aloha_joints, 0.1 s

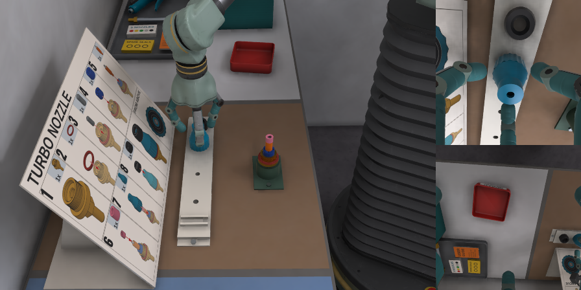R joints 109 1 -88 84 -110 116 136, 446 81 1057, 0 0 -100, 0 100 0, 142, tips 0 -82 147, 71 41 147, -71 41 147. L joints 95 -10 111 87 60 83 147, 505 431 836, 0 0 -100, -40 -91 0, 54, tips 0 35 147, 30 -17 147, -30 -18 147. Torso joints 320. Base. Camera 79 1107 1526, 36 -64 -68, -89 -46 -4
[1.663, -0.169, 1.940, 1.521, 1.043, 1.447, 2.564, 0.38, 0.000, 0.035, 0.147, 0.030, -0.017, 0.147, -0.030, -0.018, 0.147, 1.903, 0.015, -1.527, 1.471, -1.921, 2.024, 2.374, 1.00, 0.000, -0.082, 0.147, 0.071, 0.041, 0.147, -0.071, 0.041, 0.147, 0.320, 0.000, 0.000, 0.000]

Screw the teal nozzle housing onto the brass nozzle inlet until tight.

[1.618, -0.167, 1.946, 1.508, 1.093, 1.427, 2.568, 0.32, 0.000, 0.031, 0.147, 0.025, -0.014, 0.147, -0.026, -0.015, 0.147, 1.903, 0.015, -1.527, 1.470, -1.921, 2.024, 2.373, 1.00, 0.000, -0.082, 0.147, 0.071, 0.041, 0.147, -0.071, 0.041, 0.147, 0.320, 0.000, 0.000, 0.000]
